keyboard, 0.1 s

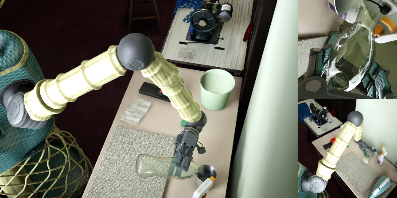R 65 1202 675, -36 10 -93, 28 -94 -21, 78. Camera 1351, -3 76 65, 100 4 0

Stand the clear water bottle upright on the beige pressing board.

> d1 r2 j1 x3
